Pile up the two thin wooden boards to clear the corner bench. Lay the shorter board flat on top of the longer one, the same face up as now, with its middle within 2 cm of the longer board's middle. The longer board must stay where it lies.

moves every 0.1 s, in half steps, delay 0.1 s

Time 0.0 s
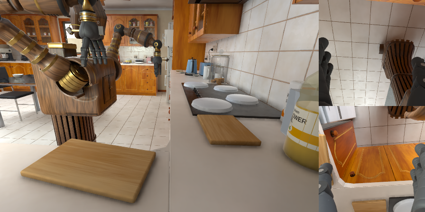C518 R433510421500600500506500600126t500425645i523574647m500574647r477574647e352470401 L496543595500600500494500400126t500576645i523426647m500426647r477426647e417458616

hold
R500494500 L500494500
R500482500e500484500 L500482500e500484500
R500468500e499468497 L500468500e500466500
R500456500e499456502 L500454500e498456499
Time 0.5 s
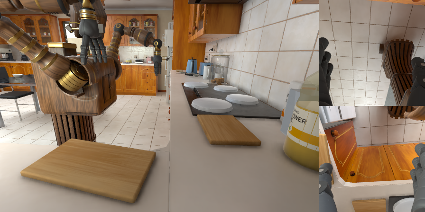C518 R433507421500600500506500600126t500425645i523574647m500574647r477574647e351469402 L496540595500600500494500400126t500576645i523426647m500426647r477426647e417456615

R498450499e499454509 L498448499e497456498
R499454502e499456504 L500454500e498458499
R499454502e501456503 L500456500e500458500
R500456500e500458500 L500458500e500458500
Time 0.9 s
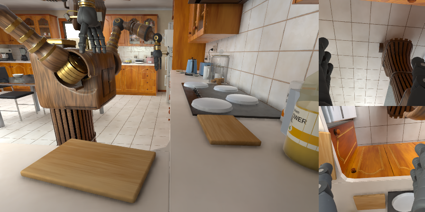C518 R433497421500600500506500600126t500425645i523574647m500574647r477574647e351459403 L496530595500600500494500400126t500576645i523426647m500426647r477426647e417447615

R500460500e499460497 L500460500e499460502
R500460500e501460498 L498460499e499460502
R500464500e501462496 L498464499e501460503
R500476500e502472487 L499476502e504468505
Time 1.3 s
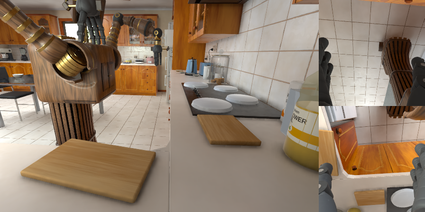C518 R433488421500600500506500600126t500425645i523574647m500574647r477574647e351450403 L496521595500600500494500400126t500576645i523426647m500426647r477426647e417438615

hold
R500500500
hold
hold
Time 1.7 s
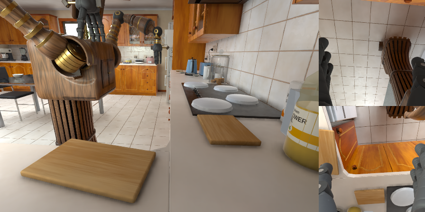C518 R433486421500600500506500600126t500425645i523574647m500574647r477574647e352446401 L496519595500600500494500400126t500576645i523426647m500426647r477426647e417434616

hold
hold
hold
R502500501502498501500
R501500503503496502500
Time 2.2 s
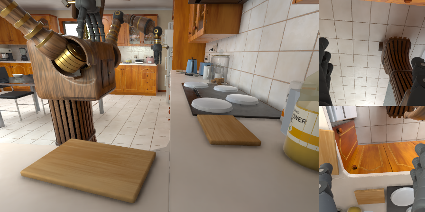C518 R433486421500600500506500600126t500425645i523574647m500574647r477574647e352446401 L496519595500600500494500400126t500576645i523426647m500426647r477426647e417434616

R502502504503494502500
R504504505504492501500
R504504508506490502500
R504504508508490503500
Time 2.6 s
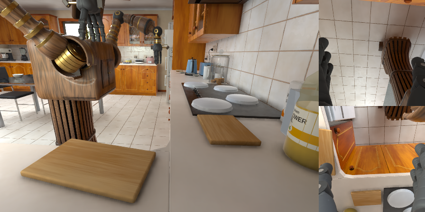C518 R434487422499600503502497600126t500425645i523574647m500574647r477574647e353446400 L496519595500600500494500400126t500576645i523426647m500426647r477426647e417434616

R506504509509488504500
R506506512511486505500
R508506513511484505500
R508506513512482504500
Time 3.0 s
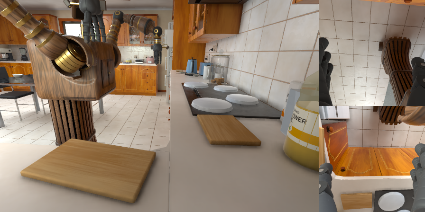C518 R435488424495599509493490599126t500425645i523574647m500574647r477574647e356446398 L496519595500600500494500400126t500576645i523426647m500426647r477426647e417434616

R509506516514482505500
R509506516517480504500
R511508515517478504500
R512508518519478504500
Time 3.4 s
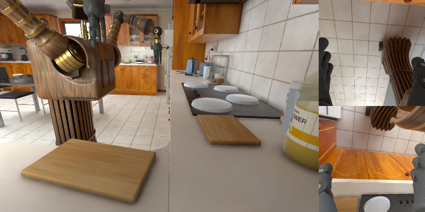C518 R437489428490598518479480596126t500425645i523574647m500574647r477574647e360445396 L496519595500600500494500400126t500576645i523426647m500426647r477426647e417434616

R511508520521478505500
R511506520522476503500
R512506521525474503500
R512506521528474502500
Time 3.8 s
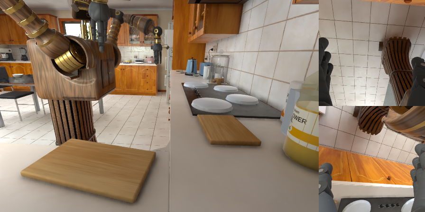C518 R439491432482594531464465586126t500425645i523574647m500574647r477574647e367445392 L496519595500600500494500400126t500576645i523426647m500426647r477426647e417434616

R512506521529476500500
R515506520529476500500
R514506522532476500500
R516504523536476498500 L500500500
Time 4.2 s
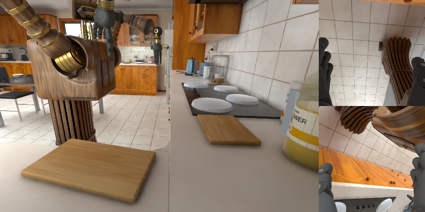C518 R442492437474585546449448568126t500425645i523574647m500574647r477574647e374445388 L496519595500600500494500400126t500576645i523426647m500426647r477426647e417434616

R517502521537476496500
R518502520537478496500
R521502519541480494500
R522502518542482492500
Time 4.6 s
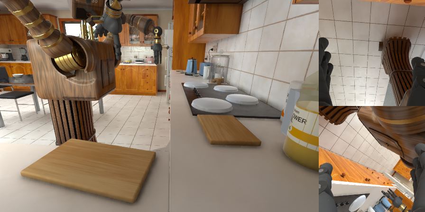C518 R445493442466571562438434542126t500425645i523574647m500574647r477574647e383448384 L496519595500600500494500400126t500576645i523426647m500426647r477426647e417434616

R523502516543484491500
R524500514546486490500
R527500514546490490500
R529500510545494487500
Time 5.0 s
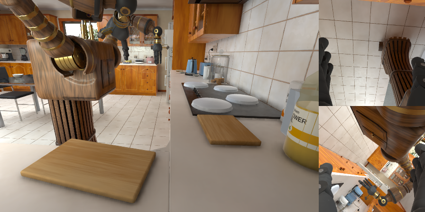C518 R450493446461550577430430510126t500425645i523574647m500574647r477574647e392453378 L496519595500600500494500400126t500576645i523426647m500426647r477426647e417434616

R532502507546496486500
R535502502549500485500
R539504500549504482500
R541506497549510482500
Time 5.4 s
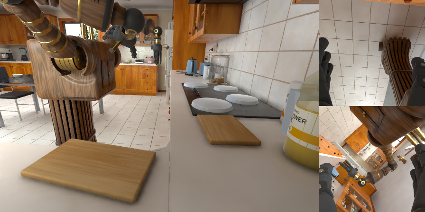C518 R458493448462524589423438483126t500425645i523574647m500574647r477574647e399460373 L496519595500600500494500400126t500576645i523426647m500426647r477426647e417434616

R542508492547514481500
R545510487547518481500
R551514482544524482500
R559518478544534482500
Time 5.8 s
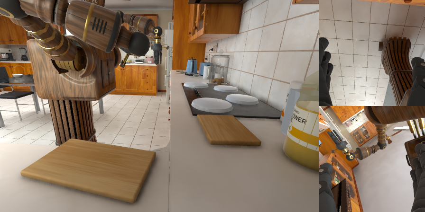C518 R467494446472495596413458472126t500425645i523574647m500574647r477574647e406469369 L496519595500600500494500400126t500576645i523426647m500426647r477426647e417434616

R570518468545544485500
R587518455542554492500
R595516447537560503500
R600512440531560514500
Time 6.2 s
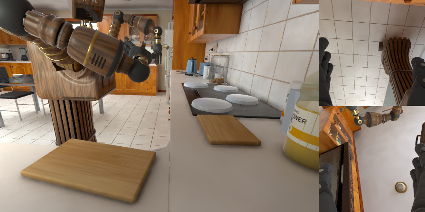C518 R484497439500465594404475491126t500425645i523574647m500574647r477574647e409480365 L496519595500600500494500400126t500576645i523426647m500426647r477426647e417434616

R600506435529554525500
R596502430529548535500
R593502428533542544500
R588502422536534549500
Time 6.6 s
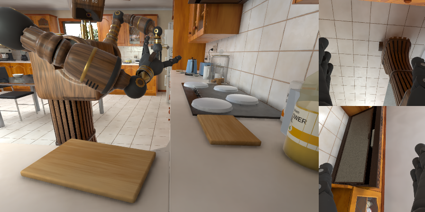C518 R506499424543449575412458522126t500425645i523574647m500574647r477574647e407489362 L496519595500600500494500400126t500576645i523426647m500426647r477426647e417434616

R581504422541528553500
R572508423546524553500
R564514428551518552500
R555520434556514553500
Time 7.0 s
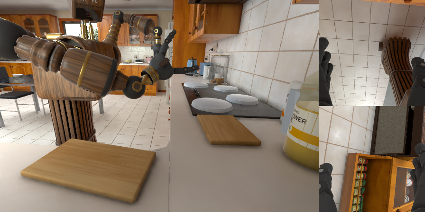C518 R525501407575454547440422520126t500425645i523574647m500574647r477574647e403495360 L496519595500600500494500400126t500576645i523426647m500426647r477426647e417434616

R545528441560510554500
R535534449563506553500
R527538460566502553500
R521540473570500550500
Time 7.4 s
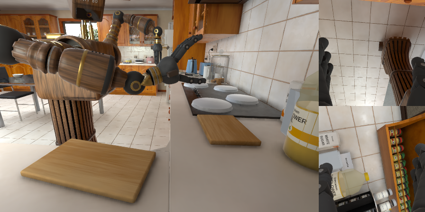C518 R535508393593473524476404484126t500425645i523574647m500574647r477574647e401498360 L496519595500600500494500400126t500576645i523426647m500426647r477426647e417434616

R515542486571496549500
R507538497568492547500
R501528503564490541500
R498516503558488535500
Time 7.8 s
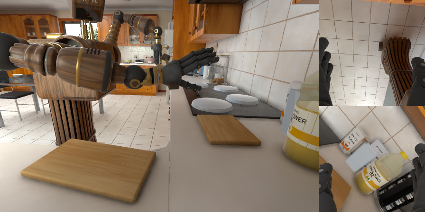C518 R539517389598498520511423437126t500425645i523574647m500574647r477574647e399503359 L496519595500600500494500400126t500576645i523426647m500426647r477426647e417434616

R496504499548486528500
R496494495534484521500e498552499
R499488484523484513500
R502488470510486507500
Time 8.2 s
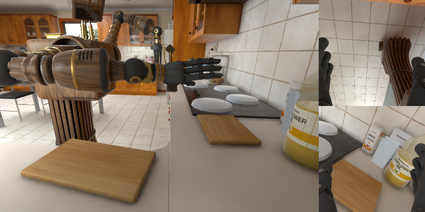C518 R538519389594510532533456417126t500425645i523574647m500574647r477574647e398513359 L496519595500600500494500400126t500576645i523426647m500426647r477426647e417434616

R505494455501490503500
R510504446492492502500
R515516447487494501500
R518528449486496503500
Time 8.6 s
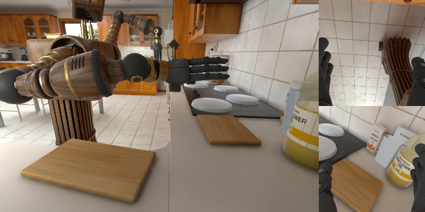C518 R539518380591513540542459419126t500425645i523574647m500574647r477574647e402527361 L496519595500600500494500400126t500576645i523426647m500426647r477426647e417433616

R521536456485496507500
R523544467488494511500
R528548478489492512500
R528552490491490513500
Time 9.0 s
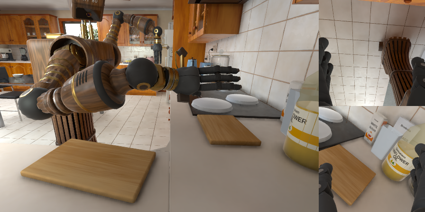C518 R543526371588522542547453425126t500425645i523574647m500574647r477574647e413540367 L496519595500600500494500400126t500576645i523426647m500426647r477426647e417433616

R529554503493488517500
R530554516494486520500
R531552529494484520500
R529550542495482521500
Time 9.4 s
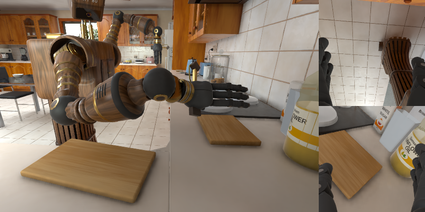C518 R550538371580534549560456433126t500425645i523574647m500574647r477574647e429547375 L496519595500600500494500400126t500576645i523426647m500426647r477426647e417433616

R527546553495480521500
R526540561494476523500
R524532567493476524500
R522526571491476523500
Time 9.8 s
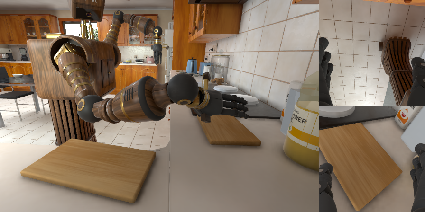C518 R556549383565548559576464446126t500425645i523574647m500574647r477574647e445548385 L496519595500600500494500400126t500576645i523426647m500426647r477426647e417433616

R519522574490474522500
R518516573487476523500
R517512567485478521500
R514508558482482519500
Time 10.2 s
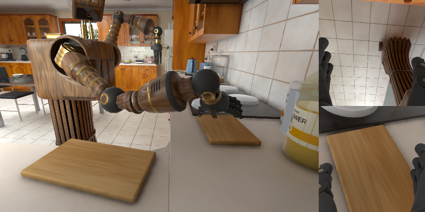C518 R560555399544561566590475463126t500425645i523574647m500574647r477574647e460542397 L496519595500600500494500400126t500576645i523426647m500426647r477426647e417433616

R512504550480486515500
R510502541479488512500
R511500534479490512500
R512498528479492510500
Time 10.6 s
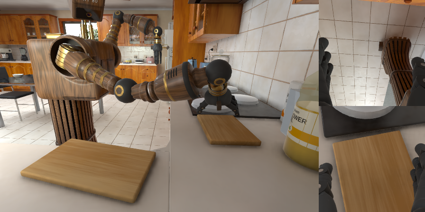C518 R562557410528575561596483478126t500425645i523574647m500574647r477574647e470536407 L496519595500600500494500400126t500576645i523426647m500426647r477426647e417433616

R511496522478494507500
R509496518478496507500
R510494514478496507500
R510492514478496507500
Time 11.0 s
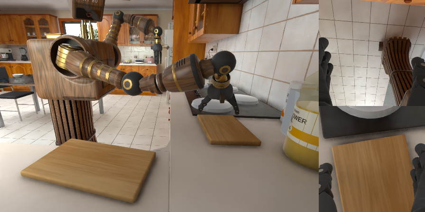C518 R565556415520585549598486485126t500425645i523574647m500574647r477574647e475530414 L496519595500600500494500400126t500576645i523426647m500426647r477426647e417433616

R509490511479498505500
R508490510481498504500
R505490506481498504500
R505488506481498504500
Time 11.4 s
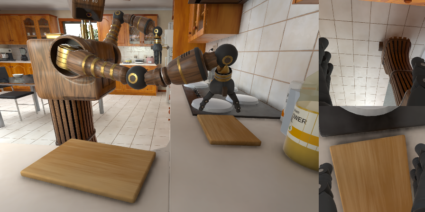C518 R566555417515592536599488489126t500425645i523574647m500574647r477574647e479525420 L496519595500600500494500400126t500576645i523426647m500426647r477426647e417433616

R505486506482498502500
R505486506482498502500
R505486503483498503500
R505486503484498501500
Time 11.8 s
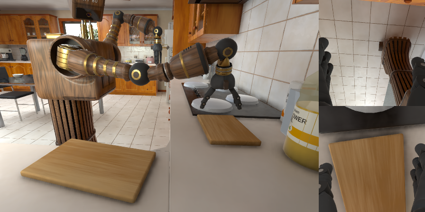C518 R568552418512597523599489492126t500425645i523574647m500574647r477574647e481522425 L496519595500600500494500400126t500576645i523426647m500426647r477426647e417433616

R503486502484498501500
R502486504486498503500
R502486504489500502500
R501486503489500502500
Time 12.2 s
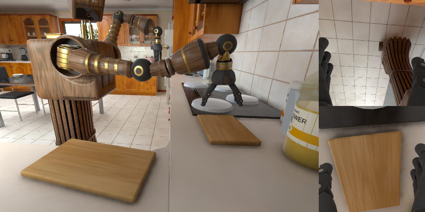C518 R569550418510599512599490495126t500425645i523574647m500574647r477574647e483518429 L496519595500600500494500400126t500576645i523426647m500426647r477426647e417433616

R501486503490500500500
R501488503490498500500
R500490500492498502500
R502490501493500503500
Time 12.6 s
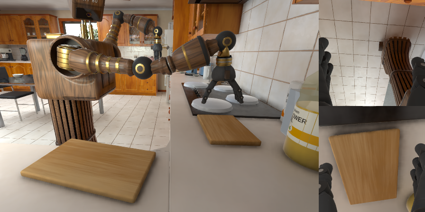C518 R569547419510599504599491496126t500425645i523574647m500574647r477574647e483516431 L496519595500600500494500400126t500576645i523426647m500426647r477426647e417433616

R502492501494500501500
R499492502496500499500
R499496502496500499500
hold
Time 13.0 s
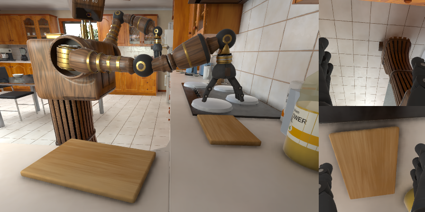C518 R569545419509600500600491496126t500425645i523574647m500574647r477574647e484515433 L496519595500600500494500400126t500576645i523426647m500426647r477426647e417433616

R500498500
hold
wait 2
Rt500498499i500502499m500502499r500502499
Rt500491495i500509496m500509496r500509496
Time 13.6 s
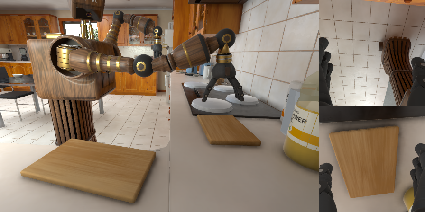C518 R569545419509600499600491496126t500425645i523574647m500574647r477574647e484515433 L496519595500600500494500400126t500576645i523426647m500426647r477426647e417433616

Rt500482488i500519489m500519489r500519489
Rt500477483i500524485m500524485r500524485
Rt500480484i500520486m500520486r500520486
hold
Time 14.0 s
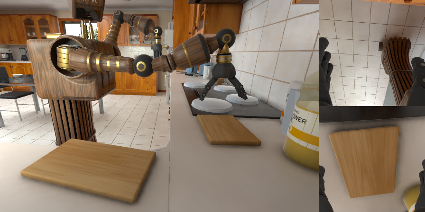C518 R569545419509600499600491496126t500411636i523590638m500590638r477590638e484515433 L496519595500600500494500400126t500576645i523426647m500426647r477426647e417433616

hold
hold
hold
R499508502497500501500t500499499
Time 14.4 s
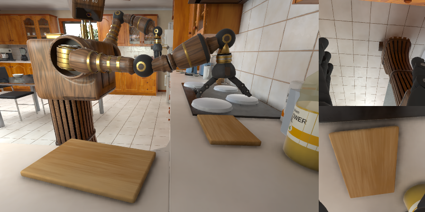C518 R569545419509600499600491496126t500398626i523602629m500602629r477602629e484515433 L496519595500600500494500400126t500576645i523426647m500426647r477426647e417433616

R496520502494500501500
R498534503488500504500
R497544505479500505500
R495550507472500505500
